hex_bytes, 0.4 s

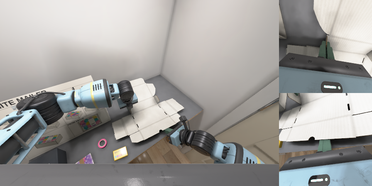R 146 549 216, -52 68 52, 80 18 57, 0. L -70 522 351, -2 99 17, 91 -6 40, 2. Base. Head 0 47. Camera 567, 0 73 68, 100 0 0

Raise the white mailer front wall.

800800800800800800FFF7C88017E07F594A816BEC800800800800800
